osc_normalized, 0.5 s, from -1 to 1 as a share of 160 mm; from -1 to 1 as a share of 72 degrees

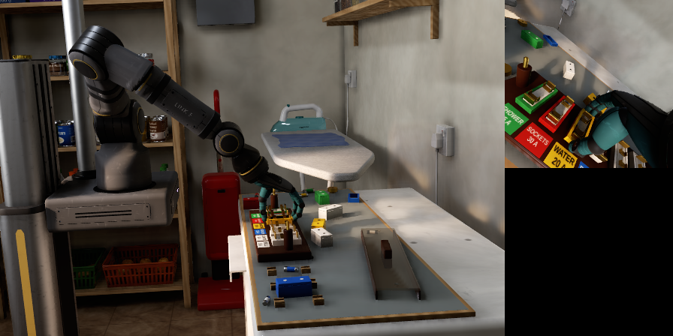R 420 -159 51, 0 17 -99, 100 -1 0, 52, tips 13 6 105, 20 71 105, 6 71 105. Base. Camera 303 -1425 399, 5 98 -18, 100 -6 -4

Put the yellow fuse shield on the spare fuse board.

[0.000, 0.001, -0.021, 0.000, 0.000, 0.000, -0.20, -0.012, -0.182, 0.028, 0.008, 0.104, 0.012, 0.003, 0.098, 0.018, 0.000, 0.000, 0.000]
